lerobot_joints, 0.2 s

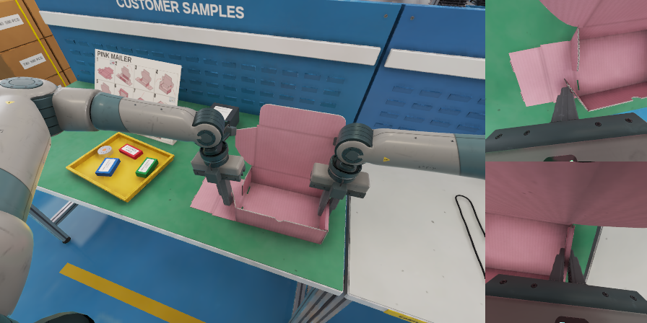R joints 87 32 -102 110 -98 78 -98, 546 -120 33, 0 0 -100, -4 -100 0, 9. L joints 86 43 -101 119 84 -72 72, 509 161 42, -2 -14 -99, -7 -99 14, 0. Torso joints 681. Base. Head 14 45. Camera 132 21 609, 68 17 -71, 24 -97 0
{"right_j1.pos": 86.5, "right_j2.pos": 31.6, "right_j3.pos": -101.9, "right_j4.pos": 110.0, "right_j5.pos": -98.1, "right_j6.pos": 78.3, "right_j7.pos": -97.8, "right_grip.pos": 7, "left_j1.pos": 86.3, "left_j2.pos": 43.0, "left_j3.pos": -101.3, "left_j4.pos": 118.5, "left_j5.pos": 83.7, "left_j6.pos": -71.8, "left_j7.pos": 71.9, "left_grip.pos": 0, "t1.pos": 681.0, "forward.pos": 0.0, "left.pos": 0.0, "turn_left.pos": 0.0, "pan.pos": 14.1, "tilt.pos": 45.1}

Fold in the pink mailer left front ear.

{"right_j1.pos": 85.6, "right_j2.pos": 31.4, "right_j3.pos": -102.5, "right_j4.pos": 109.5, "right_j5.pos": -98.8, "right_j6.pos": 77.7, "right_j7.pos": -98.4, "right_grip.pos": 0, "left_j1.pos": 86.3, "left_j2.pos": 37.2, "left_j3.pos": -101.2, "left_j4.pos": 115.3, "left_j5.pos": 83.5, "left_j6.pos": -71.6, "left_j7.pos": 74.6, "left_grip.pos": 0, "t1.pos": 683.1, "forward.pos": 0.0, "left.pos": -0.1, "turn_left.pos": 0.0, "pan.pos": 14.0, "tilt.pos": 45.1}
